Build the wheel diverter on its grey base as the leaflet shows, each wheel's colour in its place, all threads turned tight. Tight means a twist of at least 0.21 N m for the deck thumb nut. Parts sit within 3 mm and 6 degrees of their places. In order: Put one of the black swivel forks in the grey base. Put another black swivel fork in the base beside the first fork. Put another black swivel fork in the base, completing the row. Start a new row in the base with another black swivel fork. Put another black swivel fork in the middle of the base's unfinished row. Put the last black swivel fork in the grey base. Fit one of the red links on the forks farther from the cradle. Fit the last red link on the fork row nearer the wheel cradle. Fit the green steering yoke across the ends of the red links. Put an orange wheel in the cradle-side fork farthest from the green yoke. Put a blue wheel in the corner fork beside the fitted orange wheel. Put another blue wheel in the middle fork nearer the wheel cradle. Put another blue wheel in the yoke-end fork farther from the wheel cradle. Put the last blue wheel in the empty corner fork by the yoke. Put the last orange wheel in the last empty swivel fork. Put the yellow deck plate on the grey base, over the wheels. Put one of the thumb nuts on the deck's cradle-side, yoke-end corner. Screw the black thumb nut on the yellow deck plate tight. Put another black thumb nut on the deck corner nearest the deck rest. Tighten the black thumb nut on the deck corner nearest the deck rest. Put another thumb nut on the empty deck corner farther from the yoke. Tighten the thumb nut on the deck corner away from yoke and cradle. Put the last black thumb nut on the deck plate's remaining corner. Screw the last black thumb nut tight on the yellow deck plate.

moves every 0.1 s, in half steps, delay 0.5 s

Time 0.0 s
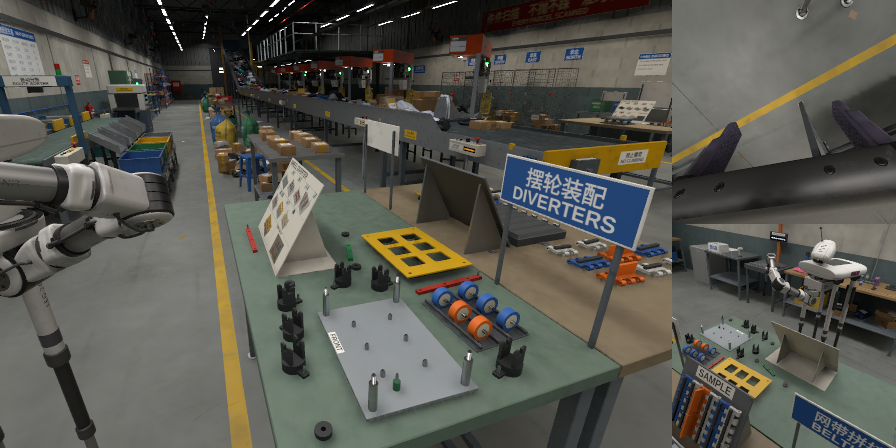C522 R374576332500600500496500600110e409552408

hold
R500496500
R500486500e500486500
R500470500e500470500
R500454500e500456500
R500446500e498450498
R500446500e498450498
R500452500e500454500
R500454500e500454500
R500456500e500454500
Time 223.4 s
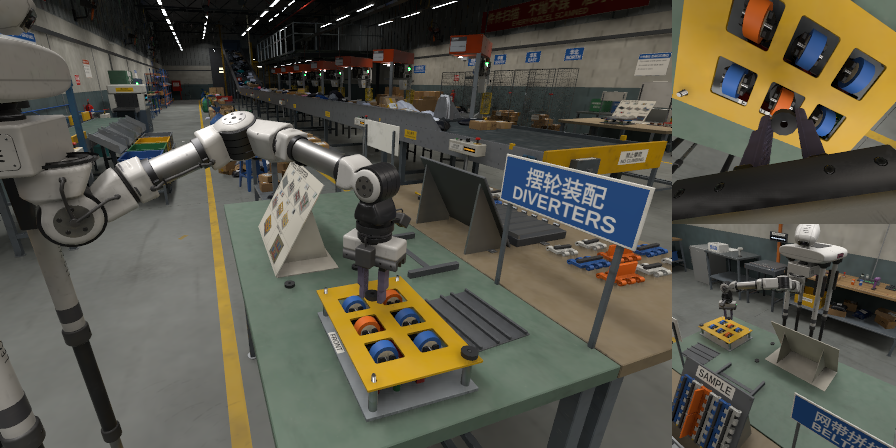C522 R513601404500600499584500446028e442531460

hold
hold
R513500531500474500500
R528500566500444500500
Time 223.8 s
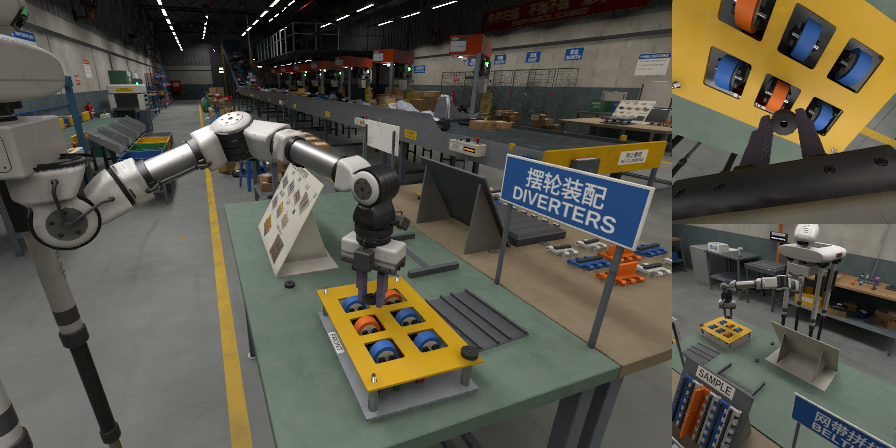C522 R513601402500600499584500446028e442531458

R541500593500422500500
R546500600500416498500
R548500604502412498500
R546500604502410498500
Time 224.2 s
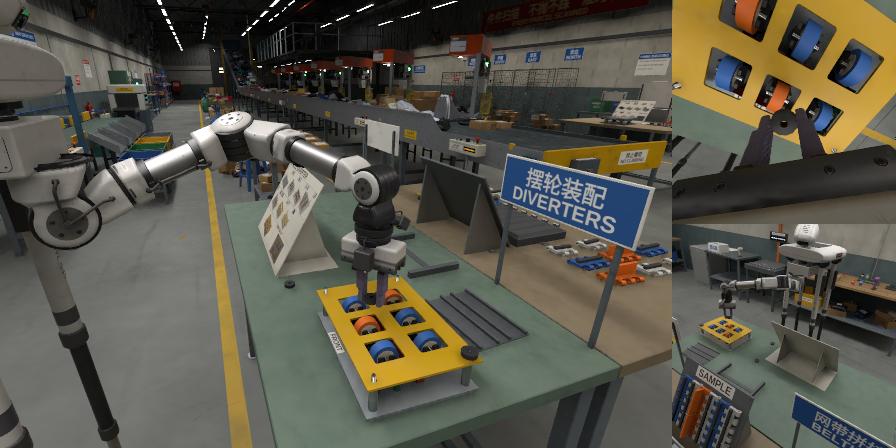C522 R513601404500600499587500450028e442531458

R546500602502412498500
R544502600502416498500
R538506587502426500500
R531512569502440500500
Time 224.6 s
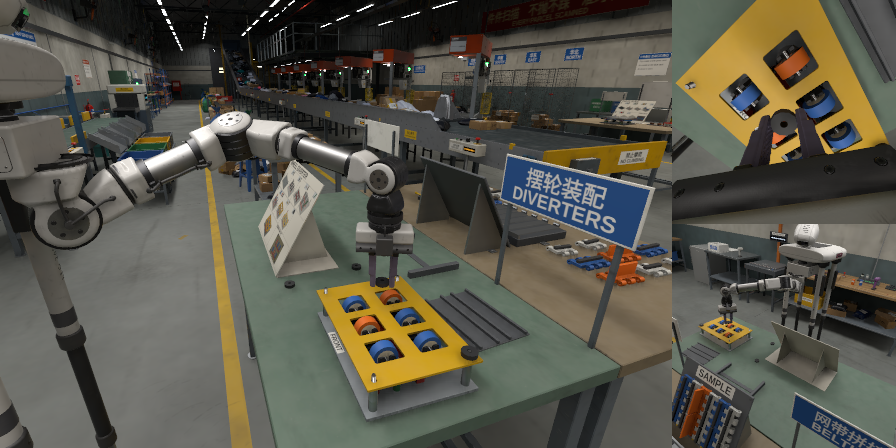C522 R522601424500600499600500505028e440531461

R520520542500464498500
R508524519500484498500
R503518506
hold
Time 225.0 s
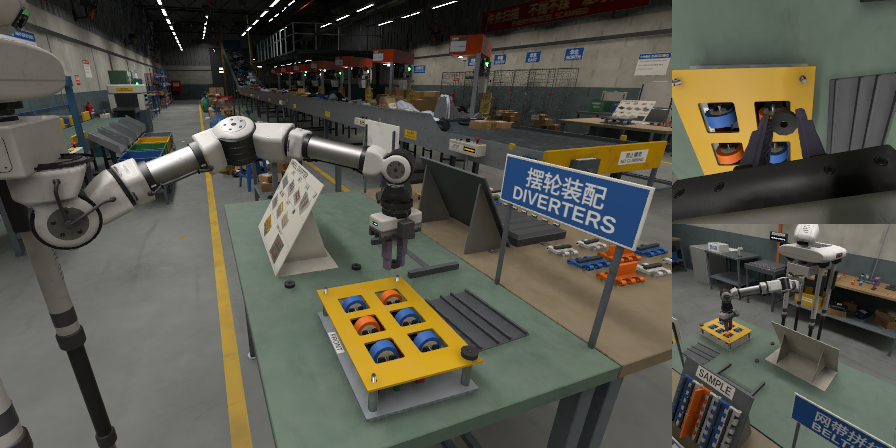C522 R532602445501600500577500564028e442535460

hold
hold
R498514500
R498528498500500502500
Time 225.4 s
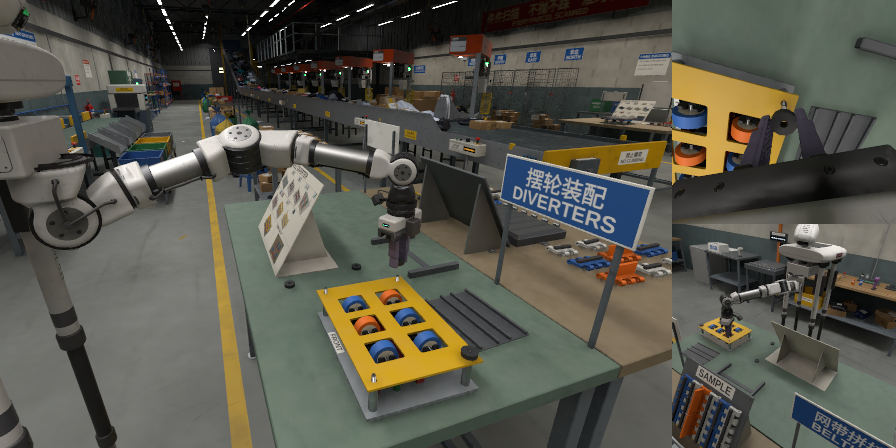C522 R534606449501600500568499573028e444538459

R500536498498500502500
R502534498
R500528502
R498522500
hold
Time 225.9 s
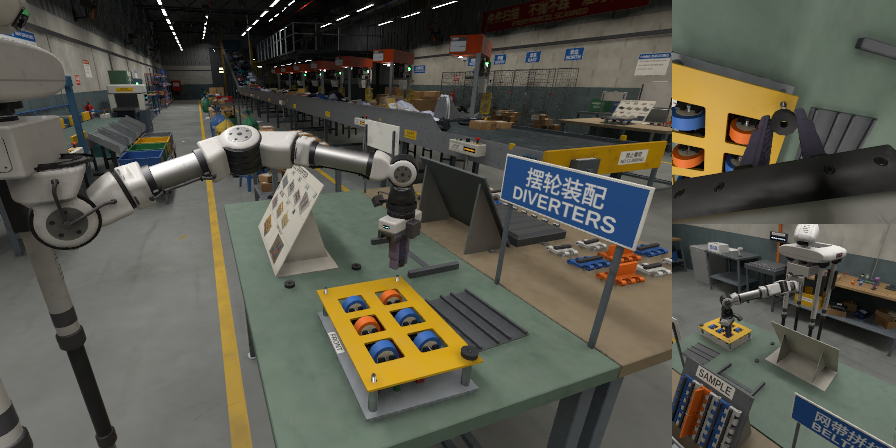C522 R533608449501600500569499573028e444540459

hold
R500500502
R500484502
R500470504
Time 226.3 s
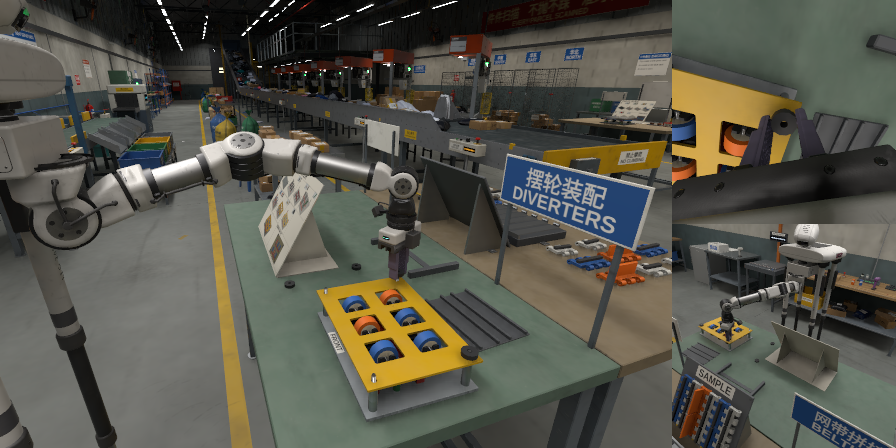C522 R534613449501600499569500573028e445542459

R498464502500498502500
R500476502
hold
hold
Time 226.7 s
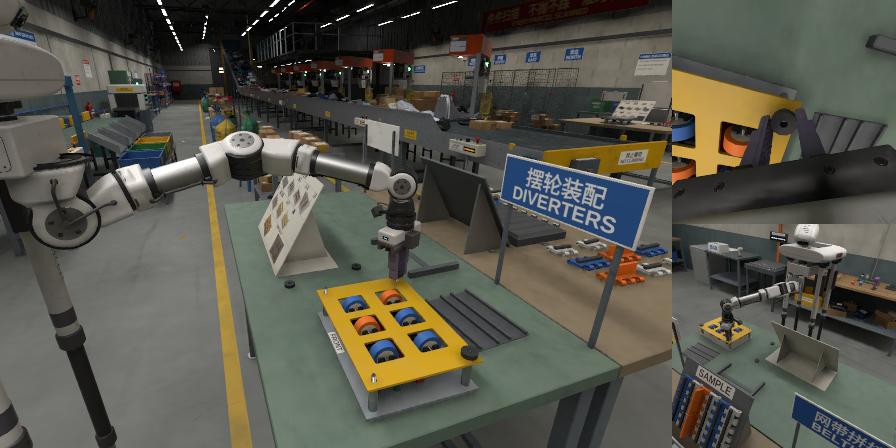C522 R534612449501600499569500573028e444542459

hold
hold
R498514496500502498500
R497528494
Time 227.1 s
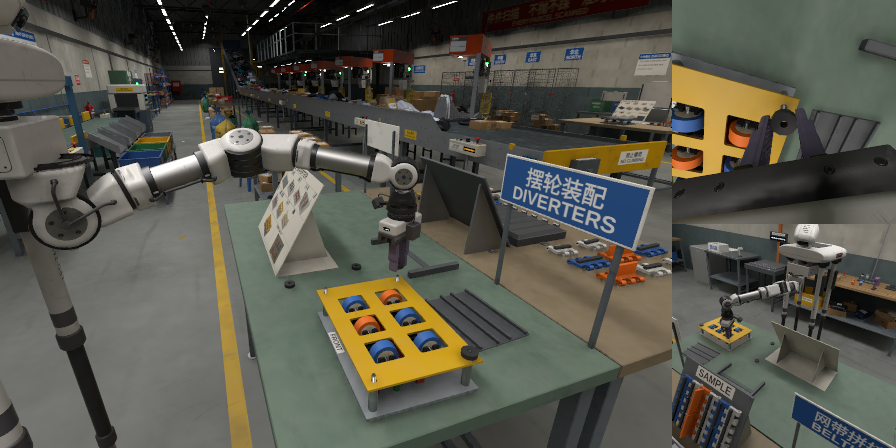C522 R534607449500600499568501573028e445540458

R495536494500500498500
R498534496
R498530498500500498500
R500528500
hold
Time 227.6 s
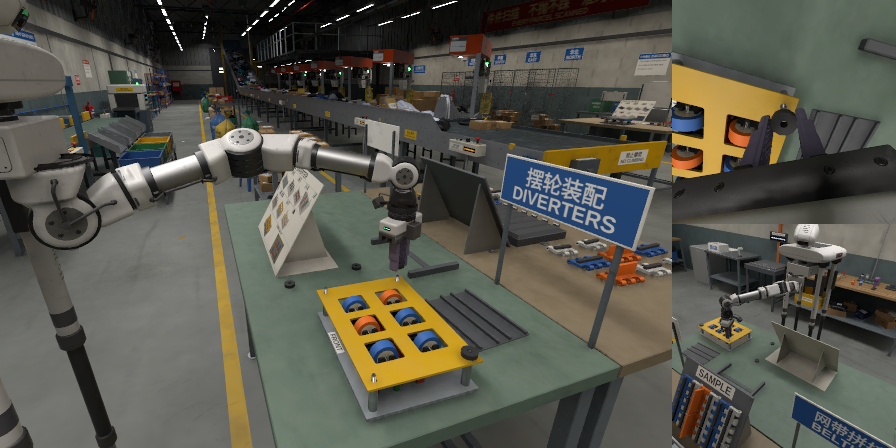C522 R534609449500600499569500573028e444541459

R498528500
R498526500
hold
hold
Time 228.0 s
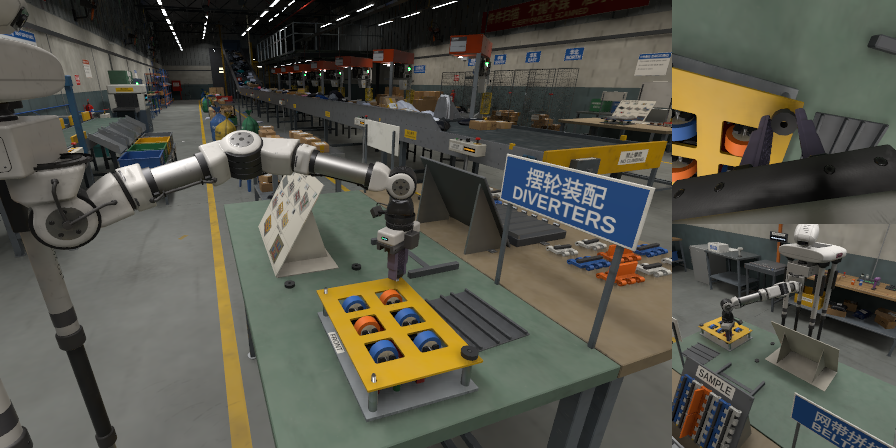C522 R533613448503600499568498573028e444541460

R498502502
R498486502498500504500
R498474504
R500468500
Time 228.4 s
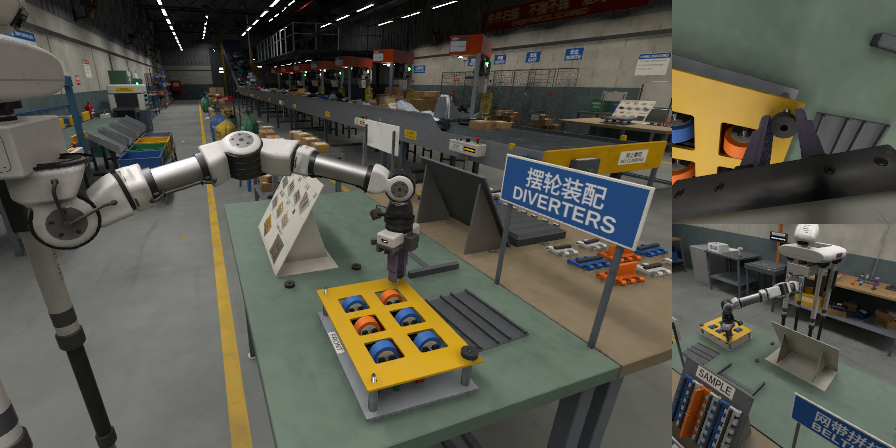C522 R533614448503600499568499573027e444542460

R500478500
hold
R500500500500498502500
R500500500
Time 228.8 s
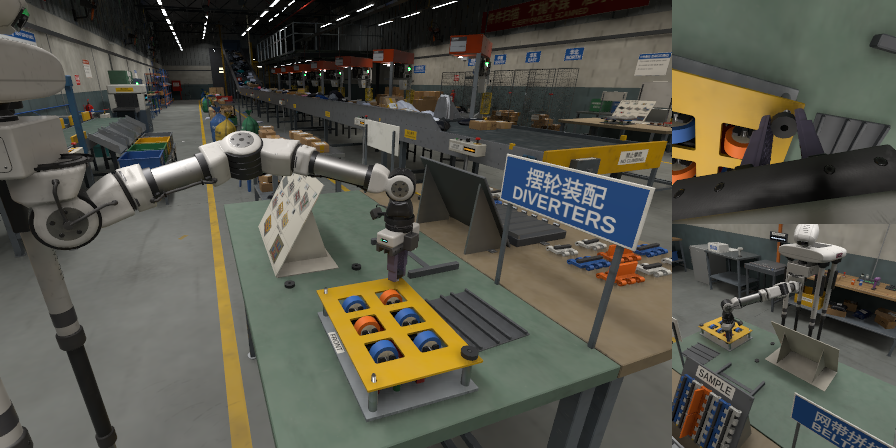C522 R533613449501600498568501573027e444541460

R500500500500500500500
hold
hold
R500512502
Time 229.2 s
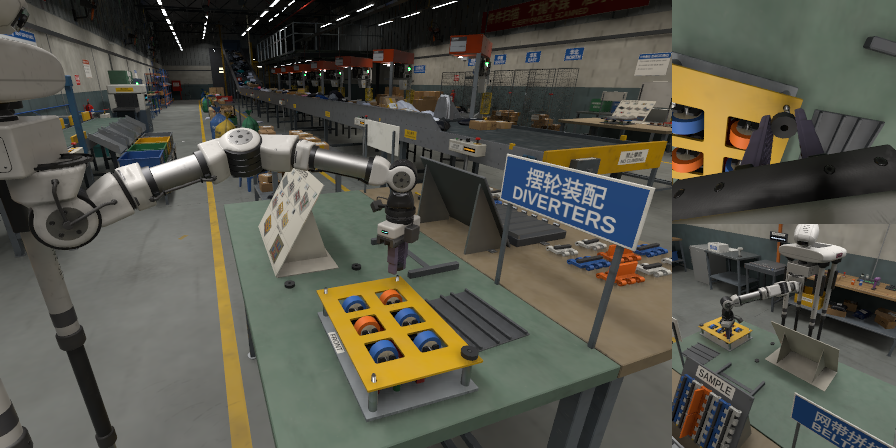C522 R533609449500600498568501573027e444540460

R498524502
R498530504502500498500
R498528502
R498524502
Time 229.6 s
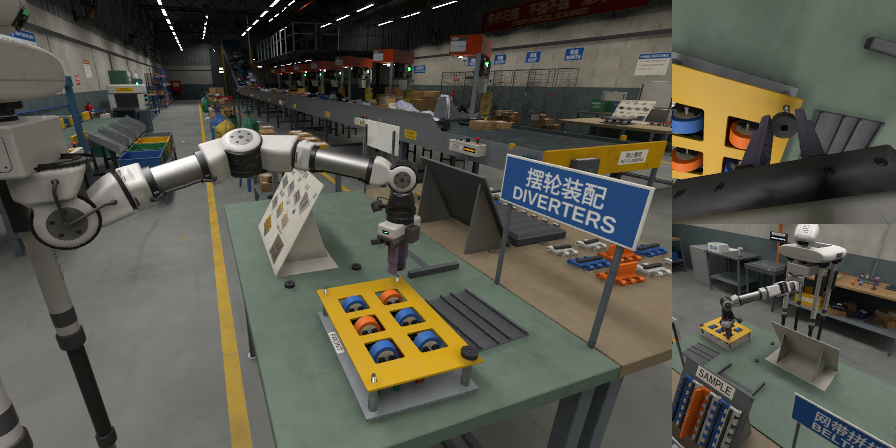C522 R533609449500600498568501573027e444540460

R498520500
R498522500
hold
hold
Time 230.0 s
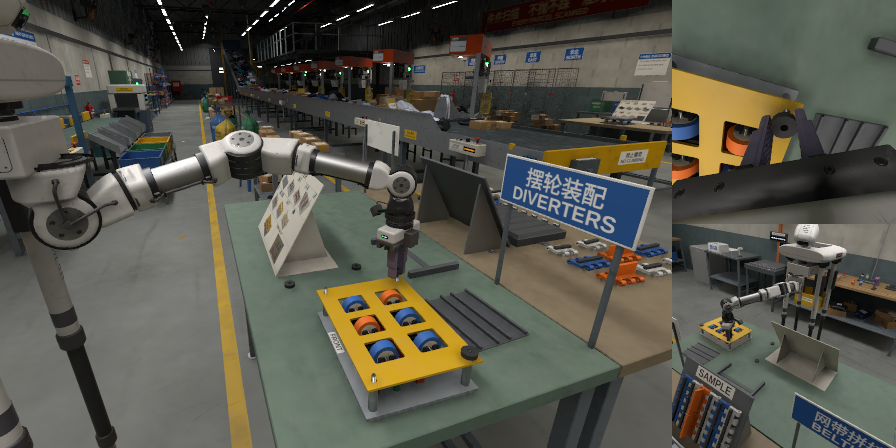C522 R533613449501600499568500573027e444542461

R498506500500500504500
R498492500499500506500
R496480500
R498470500
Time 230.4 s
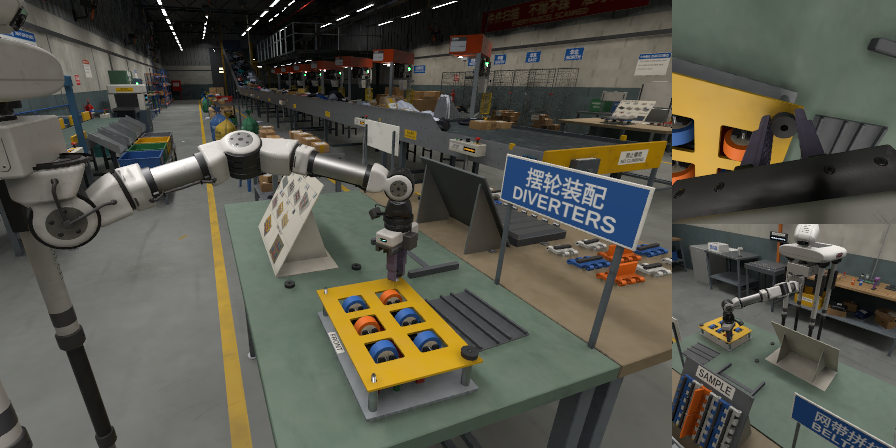C522 R533614449503600499568499573027e443542461

R498478500500500502500
hold
hold
hold
hold
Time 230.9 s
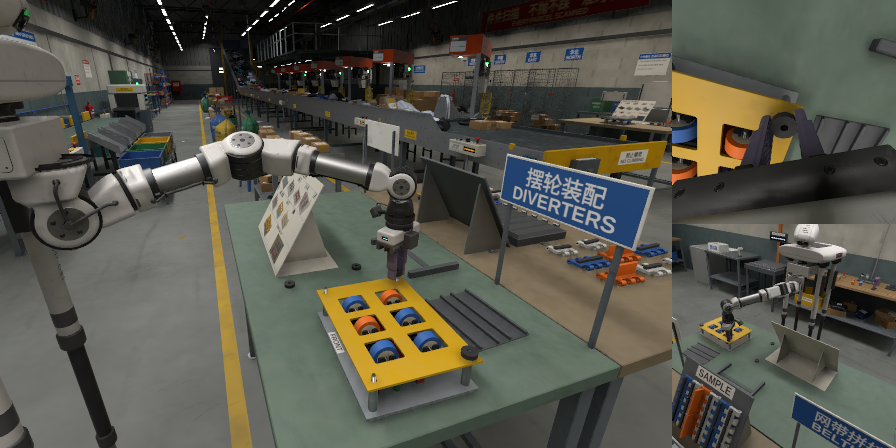C522 R532611449500600499568501573027e444541460

R502506500497500494500
R506512499495500488500
R506516501493500487500
R506514501493500489500
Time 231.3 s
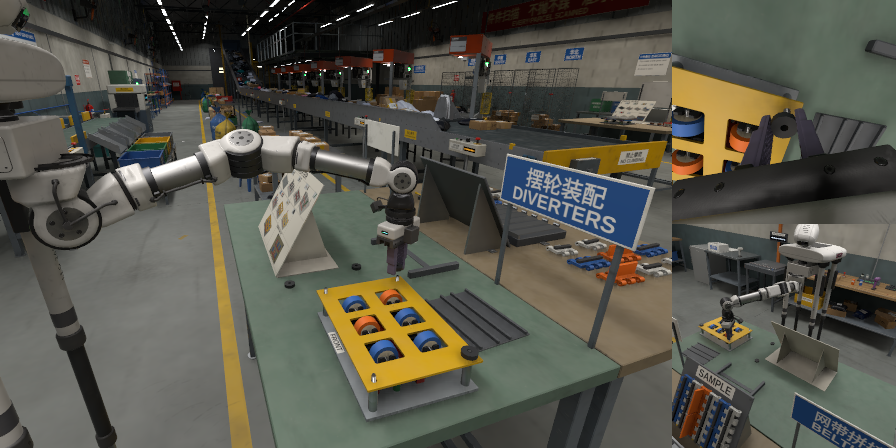C522 R533610449499600499568502573027e444541460

R504510500495500492500
hold
hold
hold
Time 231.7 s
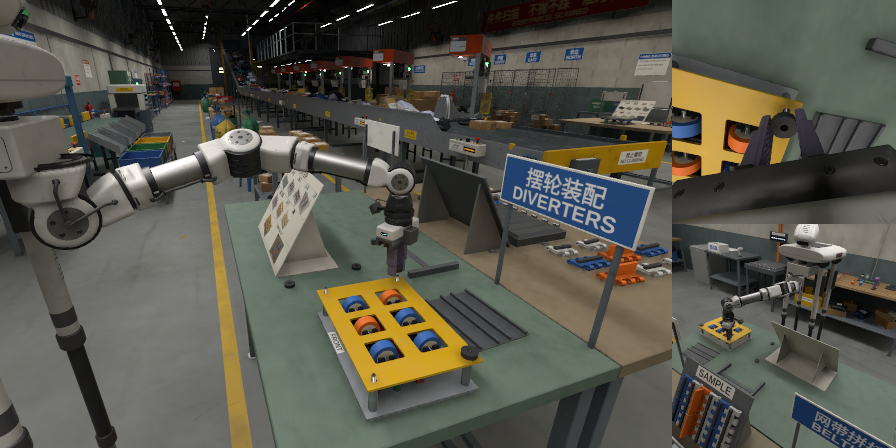C522 R533612449505600496568500573027e442541463

R500502500
R500506500
R500508500
R500510500
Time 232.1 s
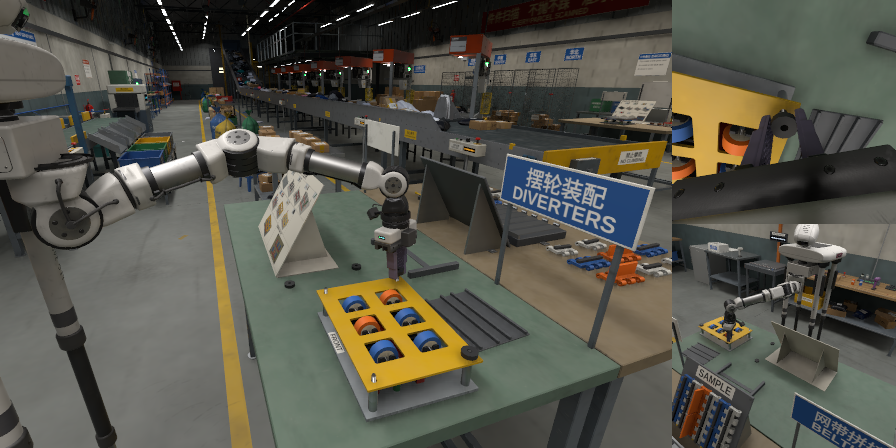C522 R534613449508599494568499573027e441541465

R500510500
R500512500
R500508500
hold
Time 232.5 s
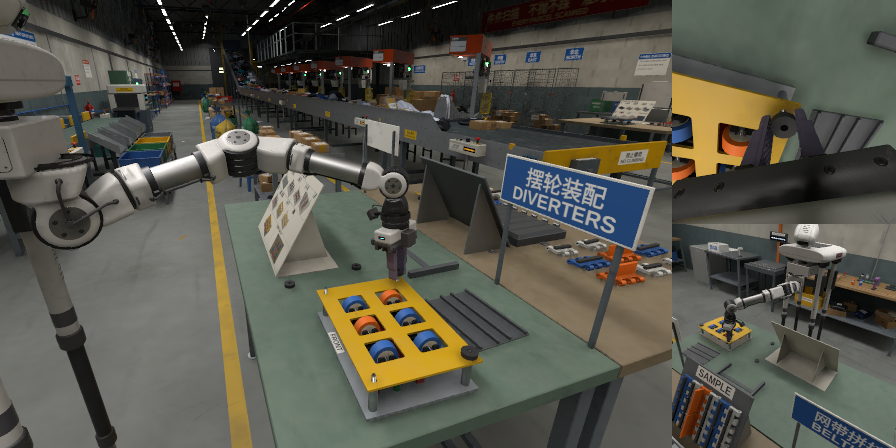C522 R534614449508599494568499573027e441541465

hold
hold
hold
R500500500500500500515
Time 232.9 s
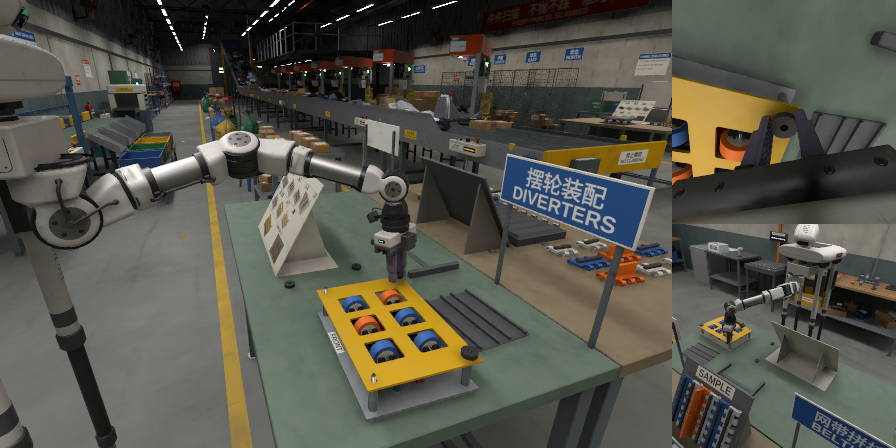C522 R534616449508599494568499573027e441542465

hold
hold
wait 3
R500496500504500504500
R500490500509500511500
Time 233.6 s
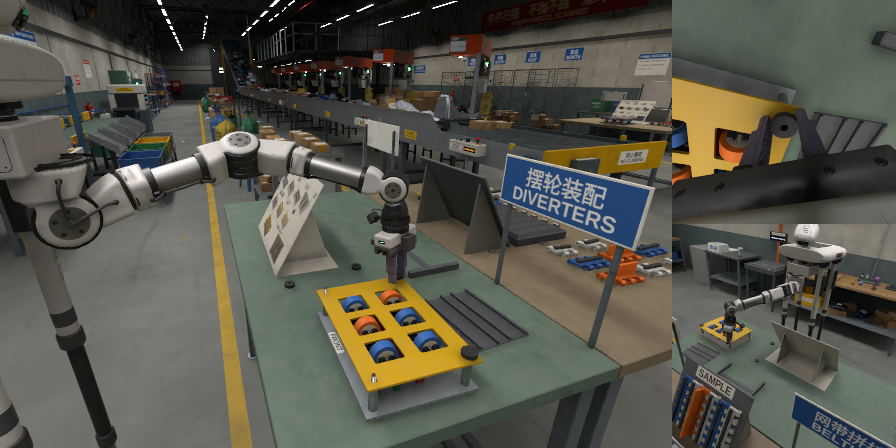C522 R534616449508599494568499573042e441542465

R500488498509500515460
R500494498507500509460
R498500500502500504460
R500500502500500500465
hold
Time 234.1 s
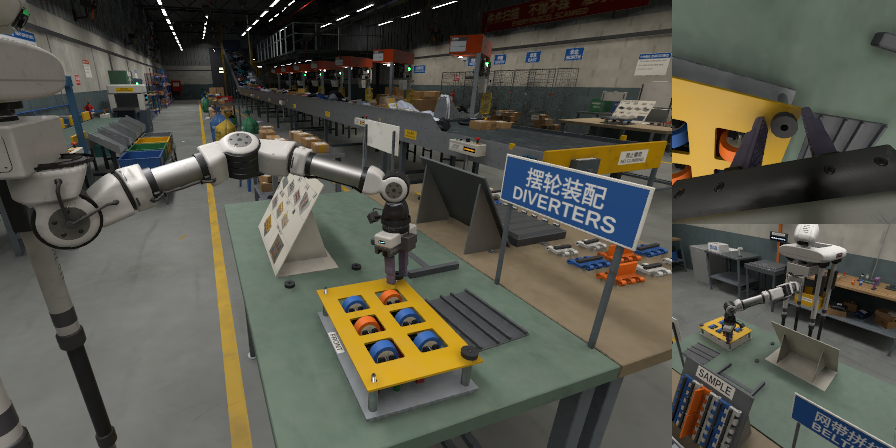C522 R534615449505600496568499573042e443542463

hold
hold
hold
hold
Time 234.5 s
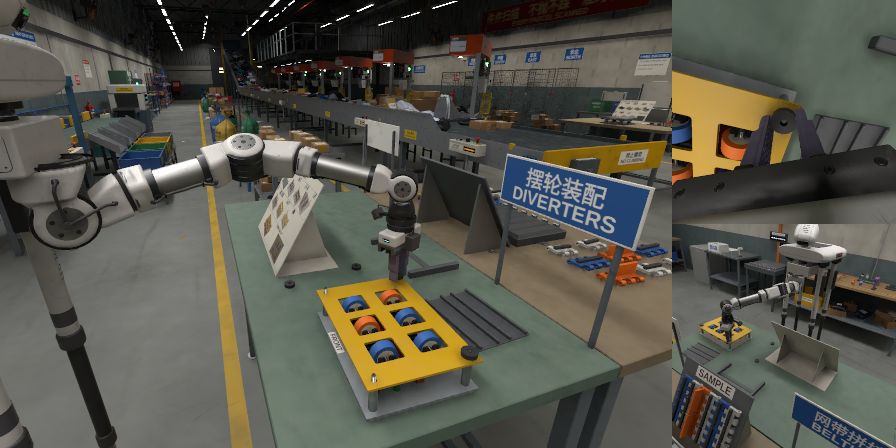C522 R534614449501600499568500573027e445543459

hold
R498500500500546500500
R498500500500592500500
R498500500500616500500
R500500500502618500500
R500500500502618500500
R500502500500618502500
R500500500500618502500
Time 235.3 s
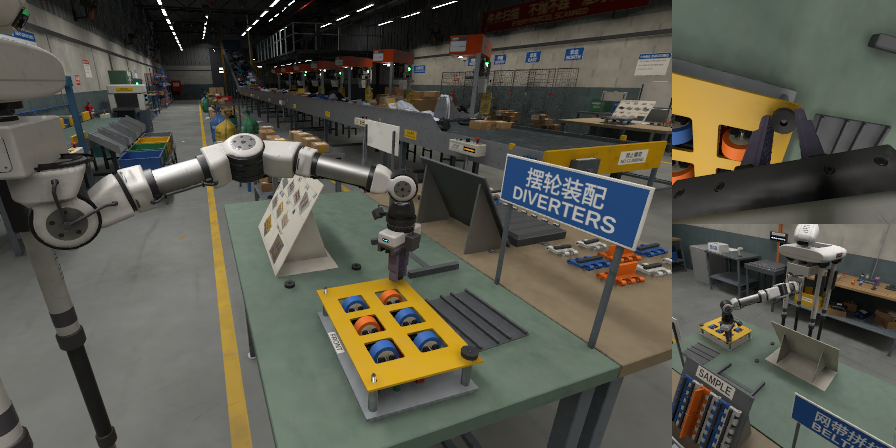C522 R534614449501600499581500558027e444544460

R500500500500618500500
R500500500500620500500
R500500500500620500500
R500500500500618500500
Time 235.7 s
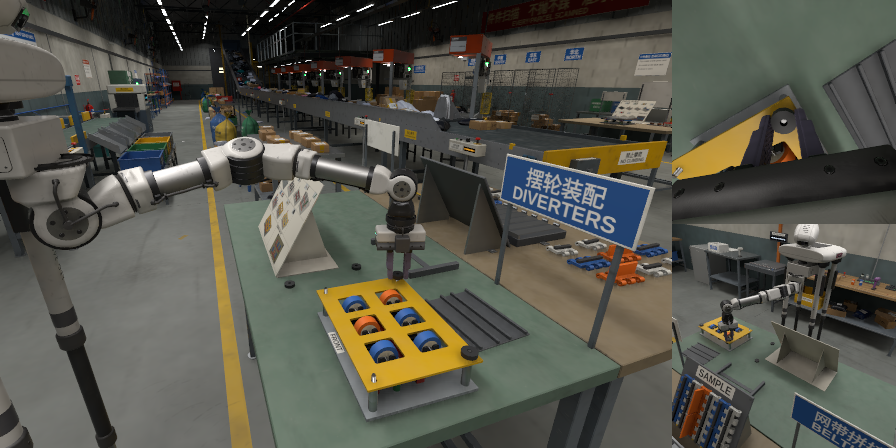C522 R534614449501600499598499480027e444546461

R502500500500618500500
R502500500500618500500
R502500500500620500500
R502500498500620500500
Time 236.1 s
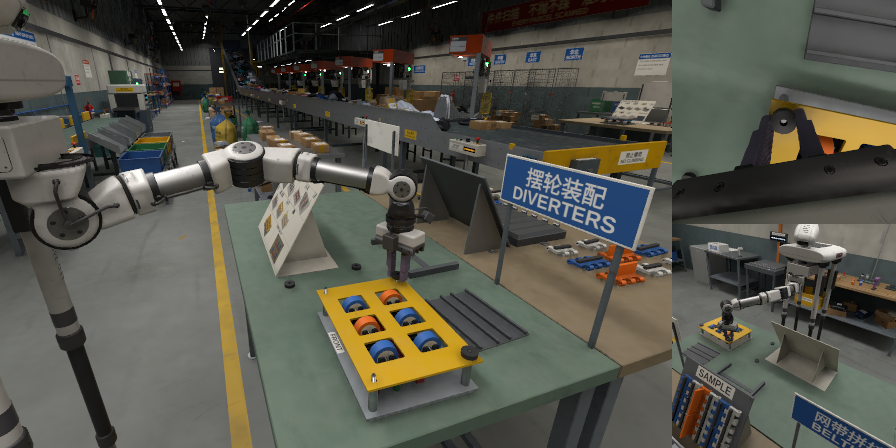C522 R534614449501600499552499414027e444548462

R502500498500620500500
R502500498500618500500
R502500498500618500500
R500500498502618500500
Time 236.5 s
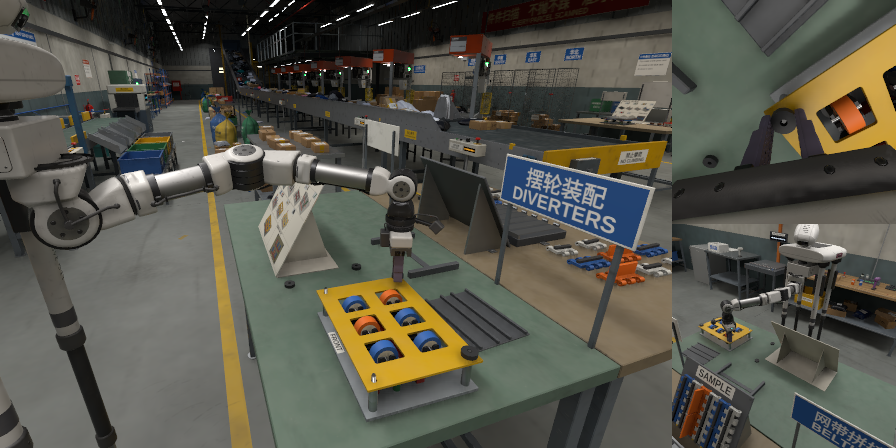C522 R534614449501600499472499404027e444550463

R500500496502620500500
R500500496500620502500
R500500496500620502500
R500500496500618500500
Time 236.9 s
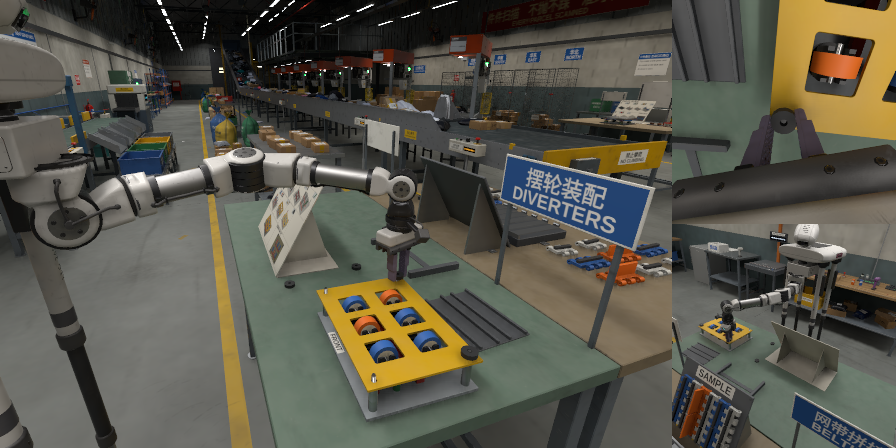C522 R534614450501600499411500455027e444551463

R500500496500618502500
R498500496502620502500
R498500496502612500511
R498500498500574502500
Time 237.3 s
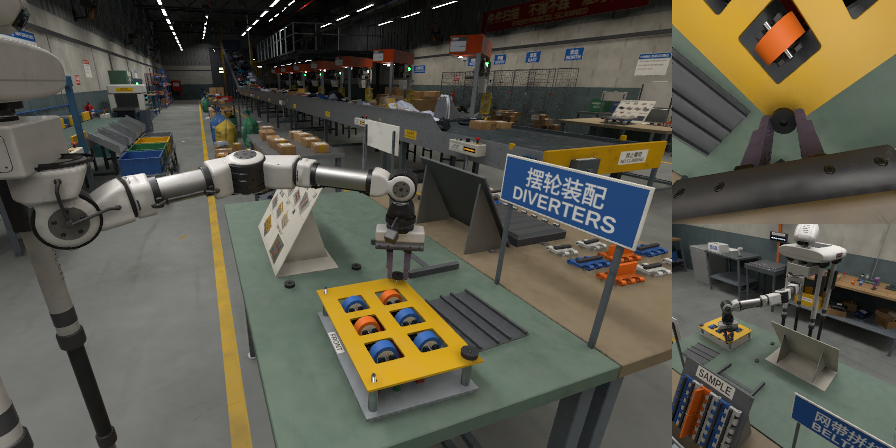C522 R534614450501600499411502545027e444552463

R498500498500530502500
hold
R500500500502492500500
R500502500500452500500
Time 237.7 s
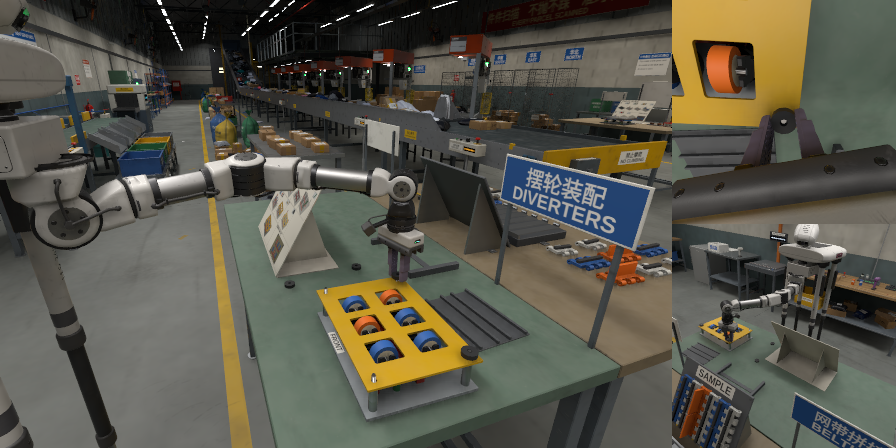C522 R534614450501600499463501593027e444554463

R500500498500410500500
R500500500500384500500
R500500500500380500500
R500502500500378498500
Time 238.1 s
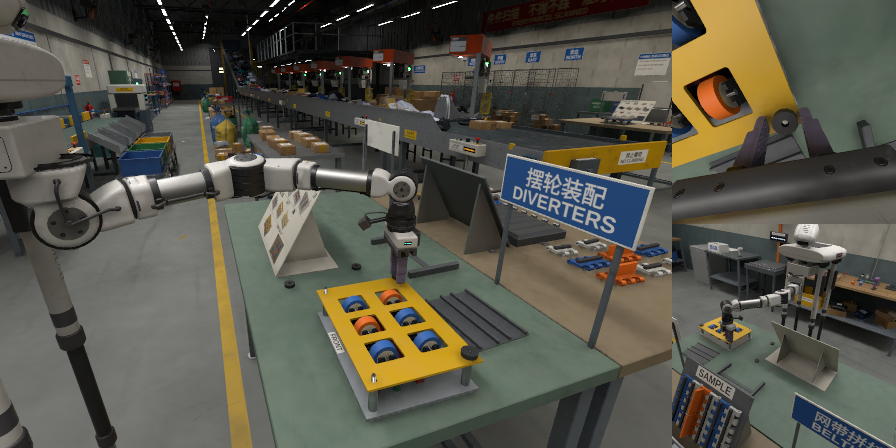C522 R534614449501600499484501599038e444554463

R500500500500378498500
R500500500500378500500
R500500500500380500500
R500500500500380500500
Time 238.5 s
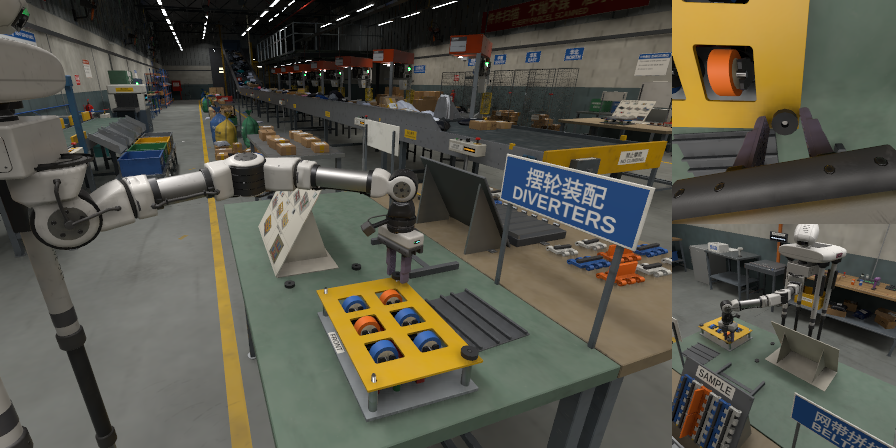C522 R534614449501600499430501571038e444553463

R500498502500378498500e498486500
R500498500500378498500
R500500500500378500500
R500500498498380500500
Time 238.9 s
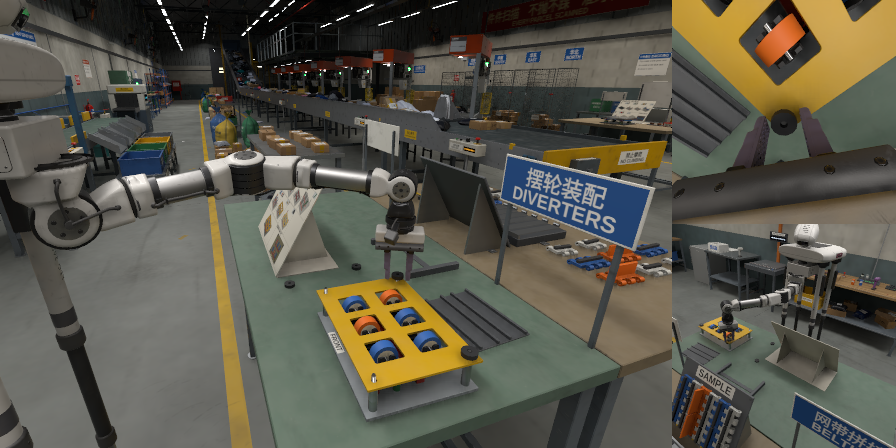C522 R534615449501600499401500484038e444552463

R500500500500380498500
R500500502500378498500
R500500500500378500500
R500500500500378500500
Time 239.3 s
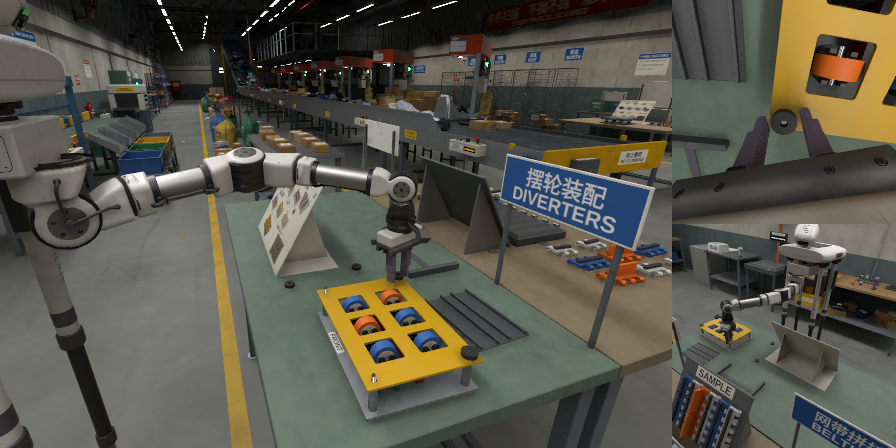C522 R534614449501600500438500422038e444550462

R500500500500380500500
R500500502500380500500
R500500500500378500500
R500500500500378498500e500482496
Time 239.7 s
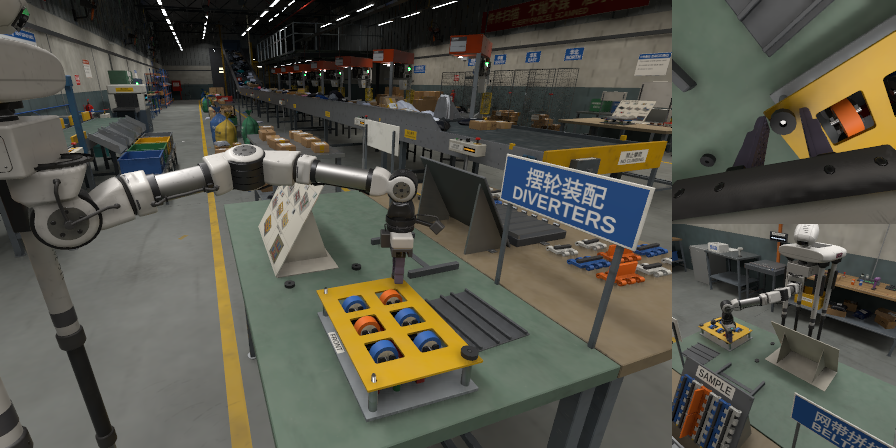C522 R534615449501600499517499402038e444549462

R500500500500380498500
R500498500500380500500
R500498498500378500500
R500500500500378500500
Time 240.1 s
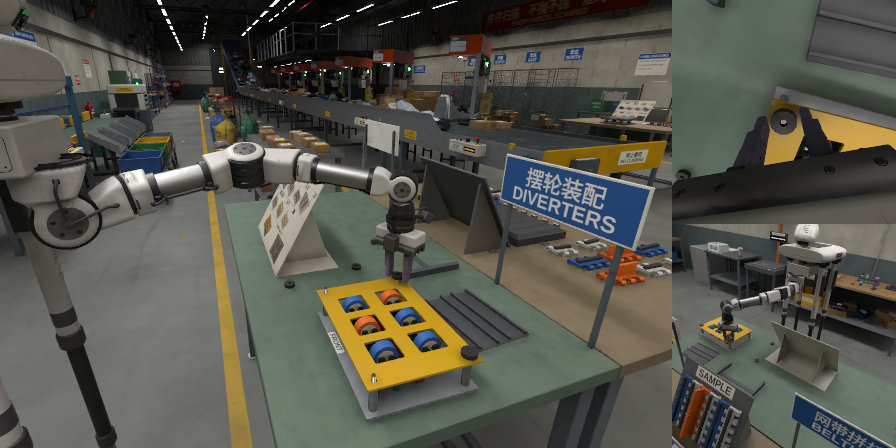C522 R534615449500600499585499447038e445547461

R500500500500386500462
R500500502500426500500
hold
hold
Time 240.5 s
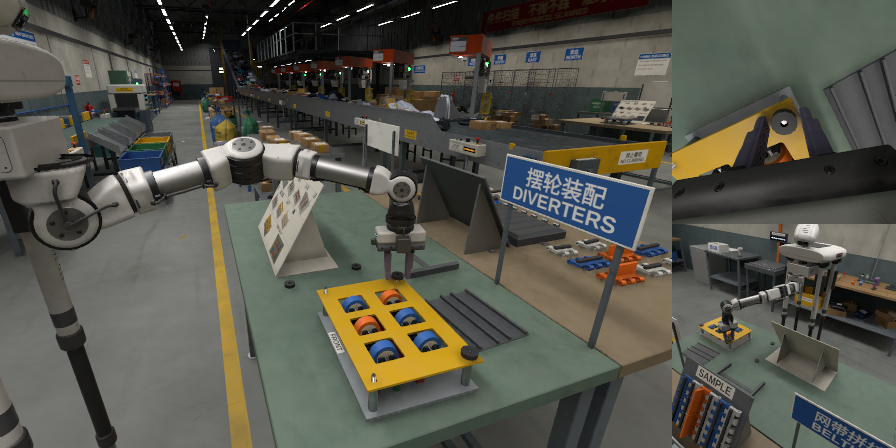C522 R534614449501600499596500529038e445544460

R500500500500500500500
hold
hold
hold
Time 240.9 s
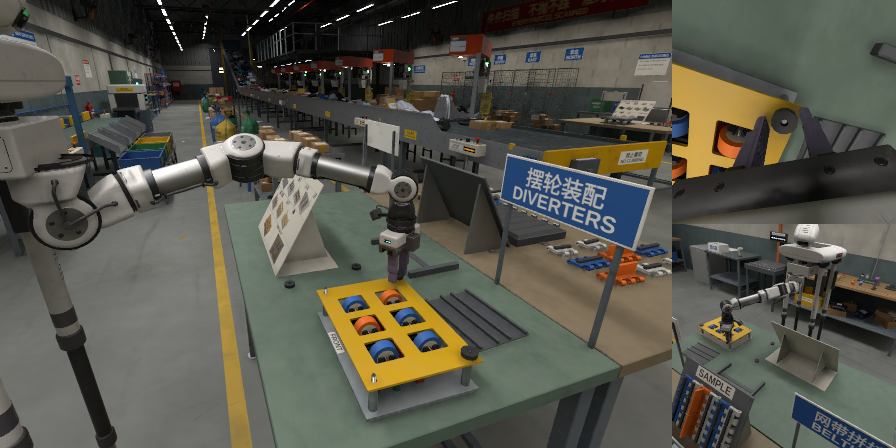C522 R534615449501600499559500580038e445543459

R500500500500546500500
R500500500500594500500
R500500500500620500500
R500500500500620500500
R500500498500620500500
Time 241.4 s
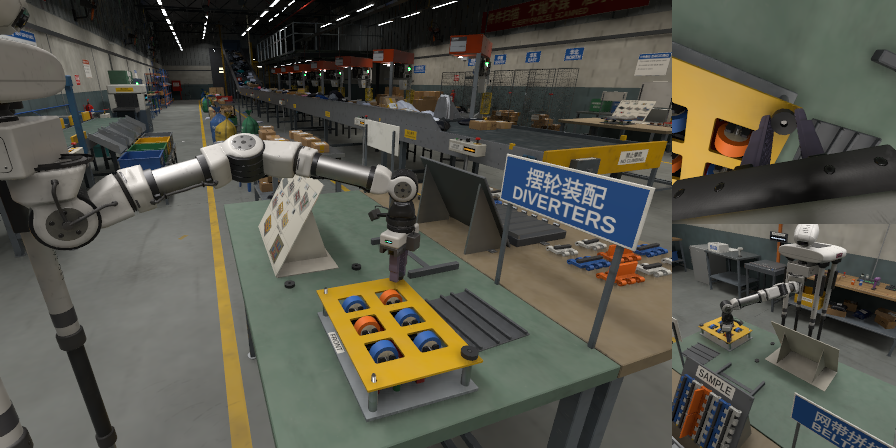C522 R534615449500600499559500581027e445543459

R500500498500622500500
R500500498500622502500
R500500498500622502500
R500500498500622502500
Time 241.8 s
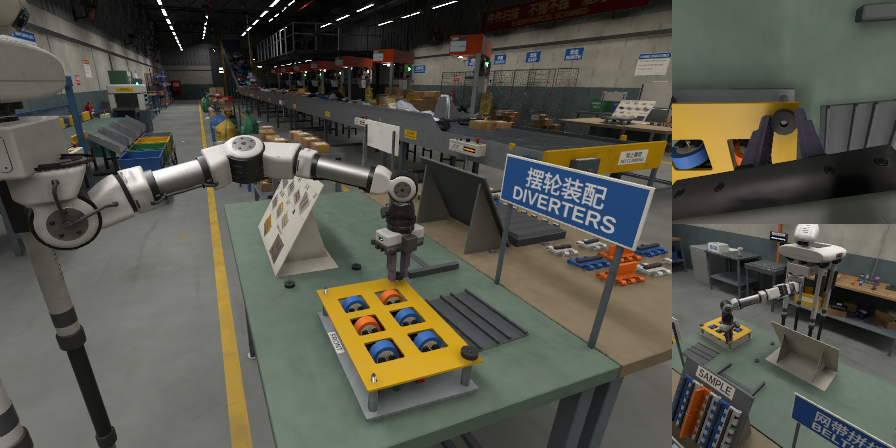C522 R534615449501600499595499531027e444545460

R500500500500622500500
R500500500500620500500
R500500498502620500500
R500500498502622500500
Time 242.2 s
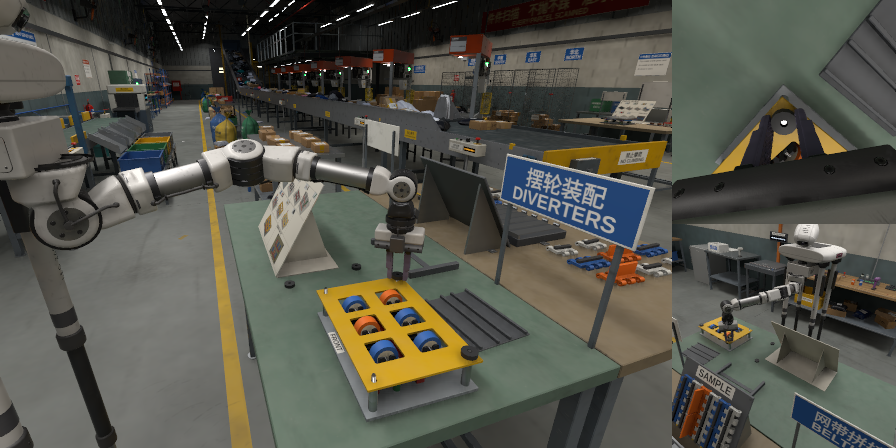C522 R534615449501600499581499441027e444547461

R500500498502622500500
R500500498502622500500
R500500498502622500500
R500500498502622500500
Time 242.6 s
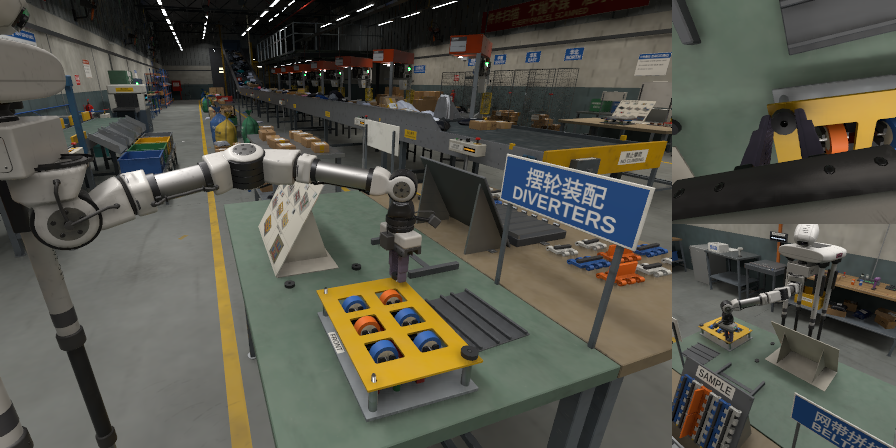C522 R534615449501600499510499400027e444549462

R500500498502620500500
R500500498500620500500
R500500498500622500500
R500500498500622500500
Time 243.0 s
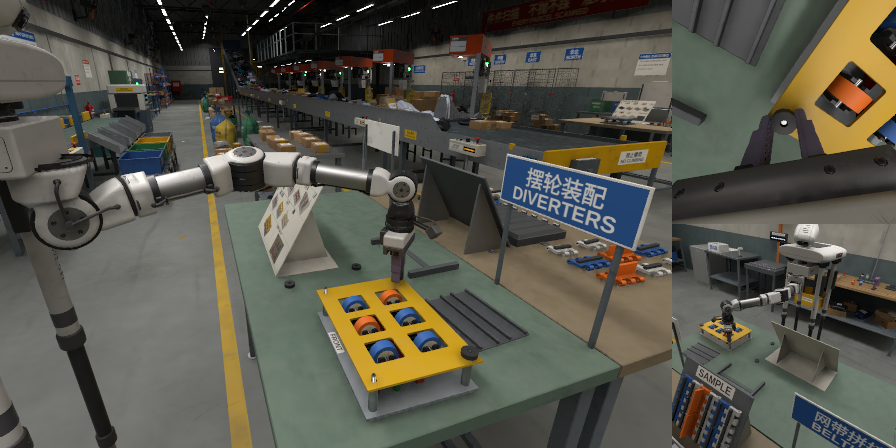C522 R534615449501600499440500420027e444551463

R500502498500622500500
R500502498500622500500
R500502498502622500500
R500502498502622502500
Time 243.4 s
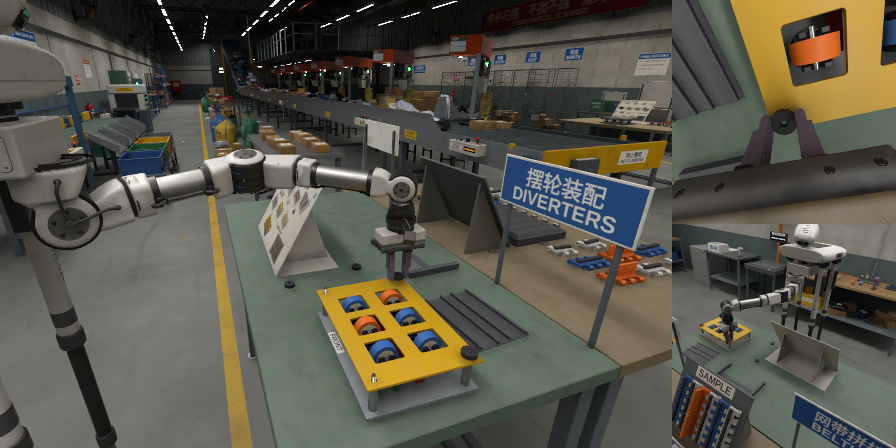C522 R534615449501600499400501491027e444552463

R500502498502614502511
R500502498502574502500
R500500498500530500500
hold
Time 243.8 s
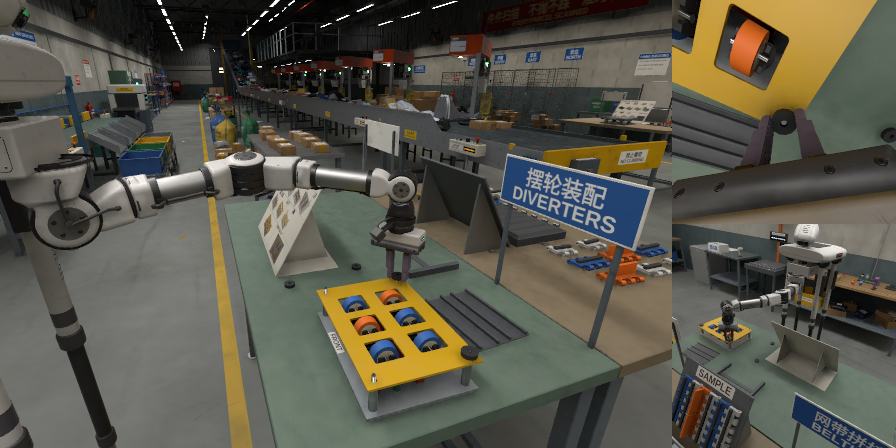C522 R534615449501600499428502569027e444553463

R500500502500492500500
R500500502502452500500
R500500500500410500500
R500500500500384500500
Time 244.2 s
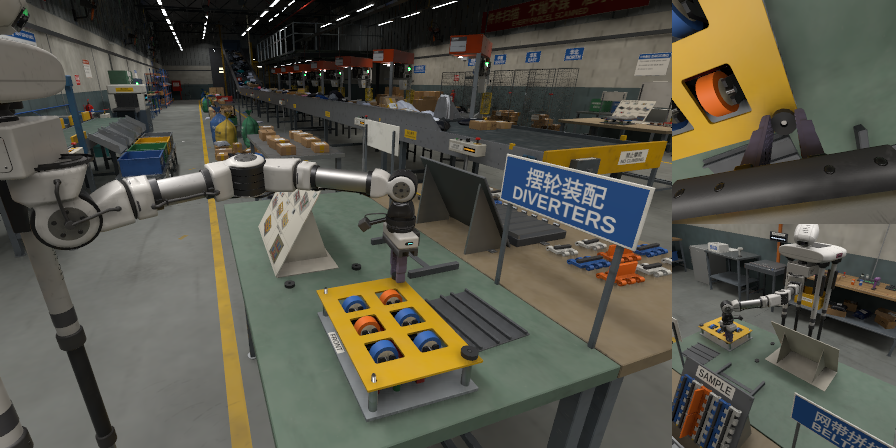C522 R534615449501600499484501599037e444554463

R500500500500380500500
R500500500500378500500
R500500500500378500500
R500500500500378500500
